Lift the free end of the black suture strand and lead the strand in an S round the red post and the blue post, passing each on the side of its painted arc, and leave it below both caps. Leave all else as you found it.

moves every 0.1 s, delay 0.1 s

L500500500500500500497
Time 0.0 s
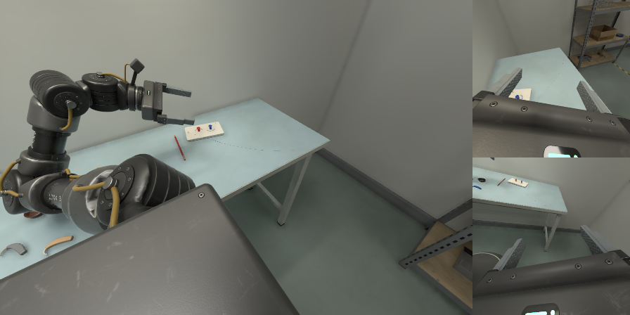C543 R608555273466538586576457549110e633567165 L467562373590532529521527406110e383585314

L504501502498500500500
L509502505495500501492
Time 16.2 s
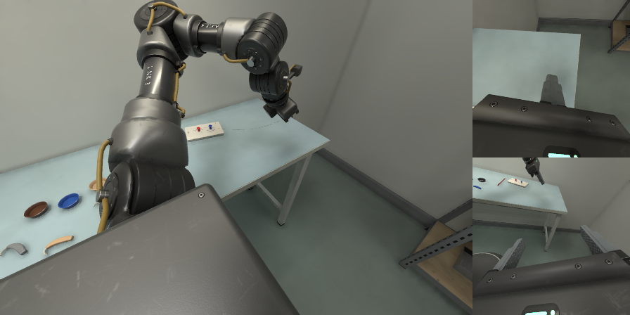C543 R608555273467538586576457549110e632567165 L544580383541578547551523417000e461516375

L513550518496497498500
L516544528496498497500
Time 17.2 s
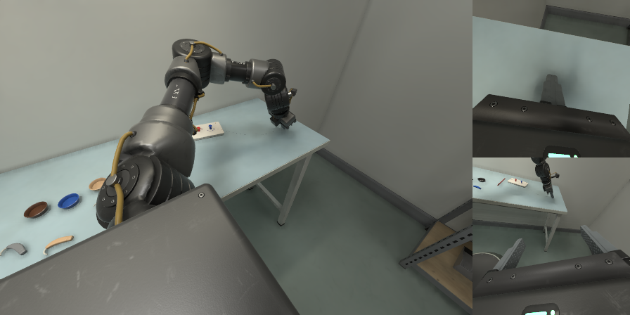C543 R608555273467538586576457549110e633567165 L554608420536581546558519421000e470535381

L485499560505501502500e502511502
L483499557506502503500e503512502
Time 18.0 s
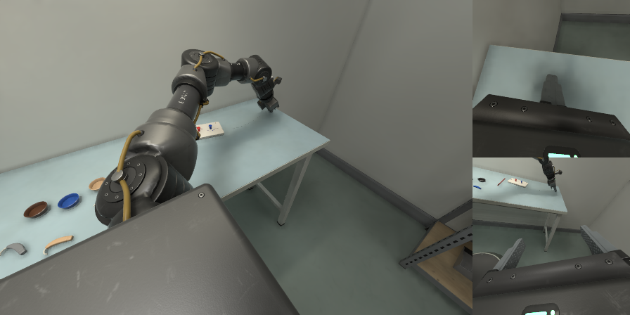C543 R608555273467538586576457549110e633567165 L544608456533579552553530421000e474541382

hold
L500499500
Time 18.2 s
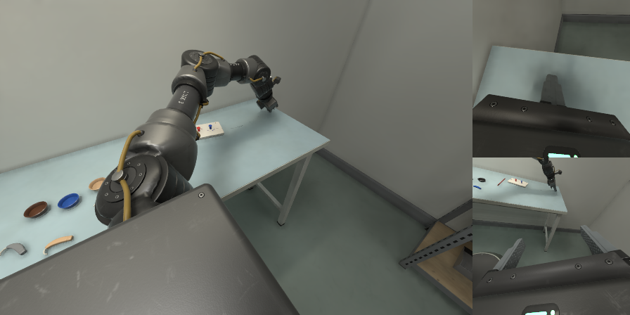C543 R608555273467538586576457549110e633567165 L544608457533578553553531421000e474541382

hold
L499500500500500500516
hold
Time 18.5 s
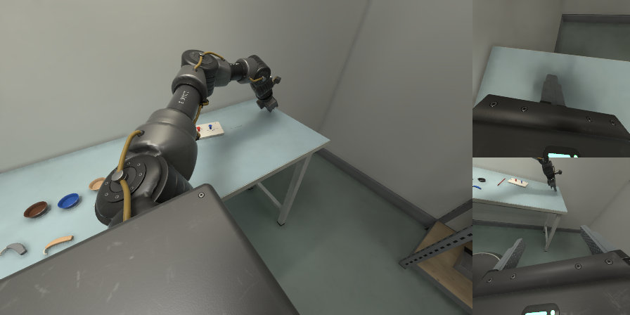C543 R608555273466538586576457549110e633567165 L544608457533578553553531421000e473541382

L500499500
hold
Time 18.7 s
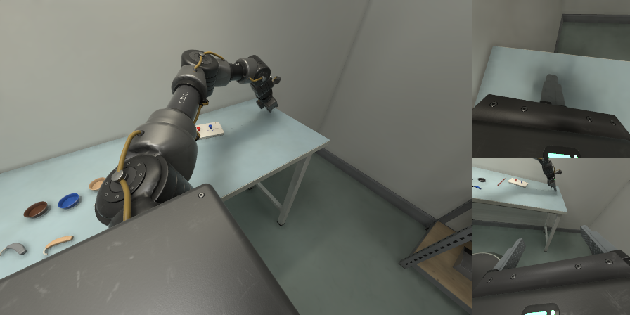C543 R608555273467538586576457549110e633567165 L544608457533578553553531421001e473541382

hold
L500500500
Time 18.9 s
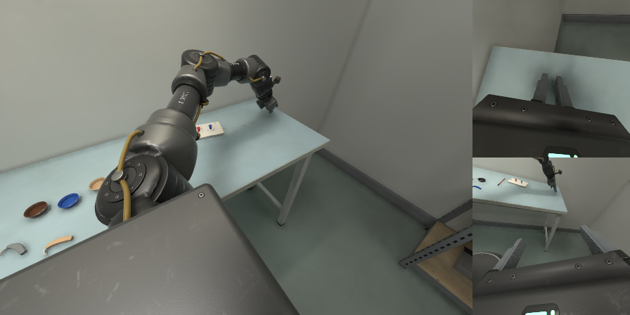C543 R608555273466538586576457549110e633567165 L544608457533578553553531421016e474541382

L499498498
L497493495
L494486491500500500509
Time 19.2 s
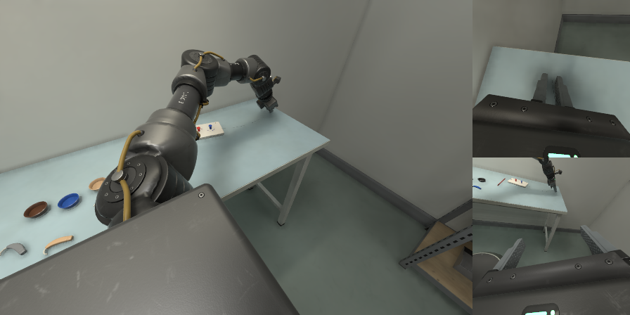C543 R608555273466538586576457549110e633567165 L544608456533578553553531421016e473541382

L492481487
L490475482500500500522
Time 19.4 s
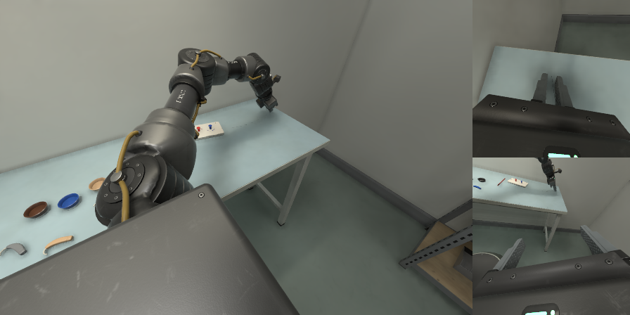C543 R608555273466538586576457549110e633567165 L543606455533578553553531421016e471540382

L489470477
L487466473500500500515
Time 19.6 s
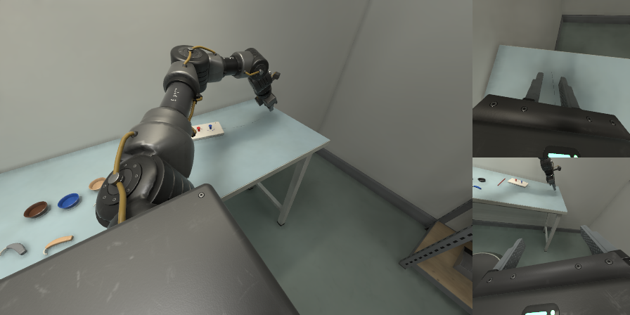C543 R608555273466538586576457549110e633567165 L541601452533578553553531421038e467538381

L487465470
L488467471500500500510
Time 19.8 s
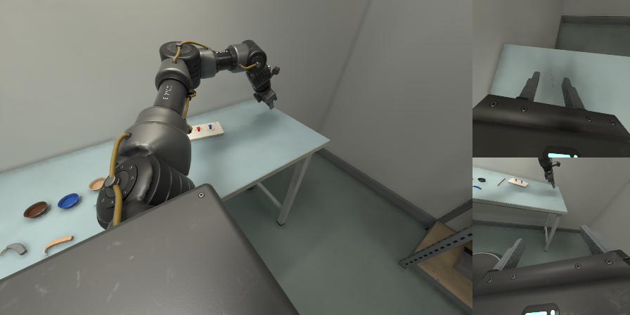C543 R608555273466538586576457549110e633567165 L538594446533578553553531421052e461535380

L491473475
L493480480499500501504e491489496
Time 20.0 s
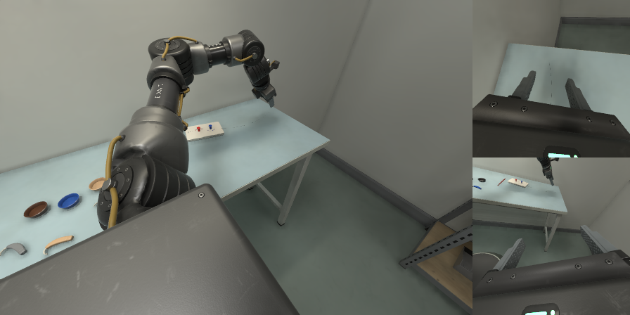C543 R608555273466538586576457549110e633567165 L536587440534577554553531421062e457533380

L496486485
L498491491
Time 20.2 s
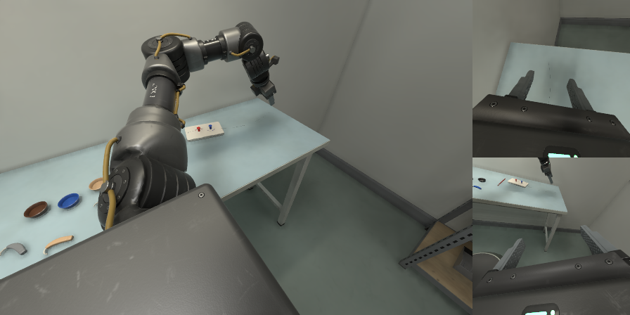C543 R608555273466538586576457549110e633567165 L534583436533578554553531421066e454532379

L499496496
hold
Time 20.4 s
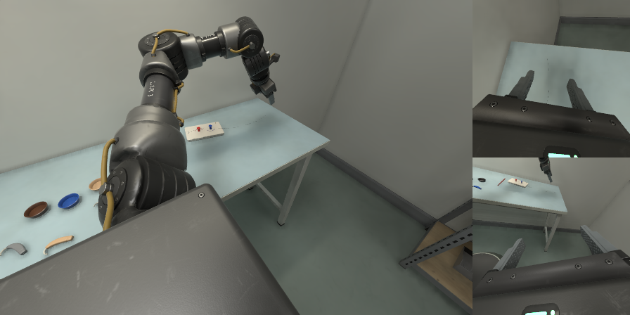C543 R608555273466538586576457549110e633567165 L534581434533578553553531421066e454530378

hold
hold
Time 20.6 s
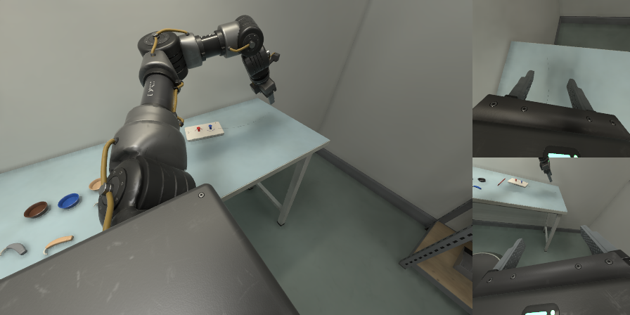C543 R608555273466538586576457549110e633567165 L534581434533578553553531421066e453530378

hold
hold
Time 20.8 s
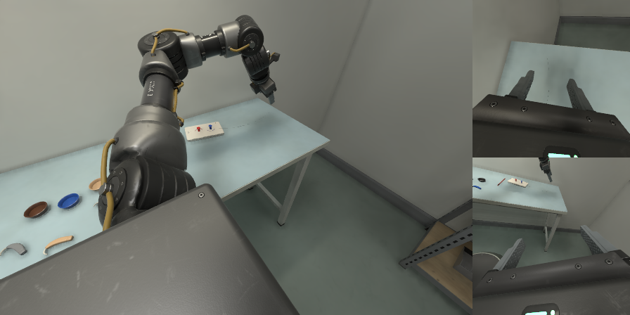C543 R608555273466538586576457549110e633567165 L534581434533578553553531421066e454530378

hold
hold
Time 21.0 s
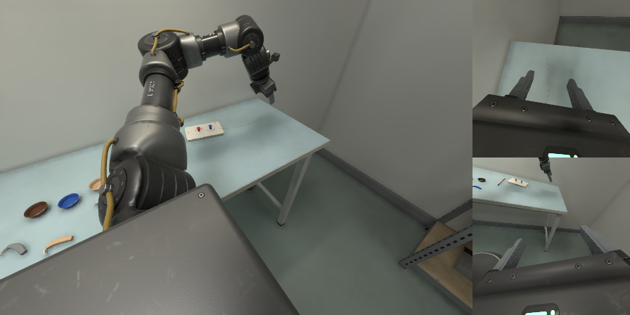C543 R608555273466538586576457549110e633567165 L534581434533578553553531421066e454530378

hold
hold
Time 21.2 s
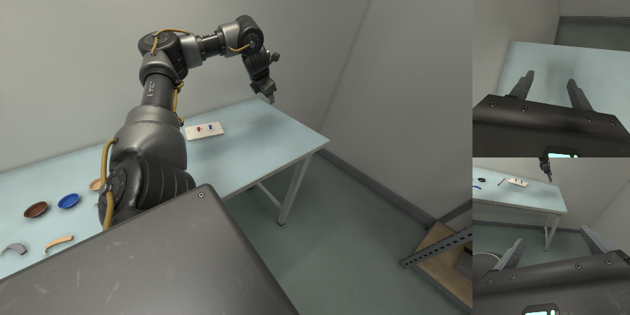C543 R608555273467538586576457549110e633567165 L534581434533578553553531421066e454530378

done
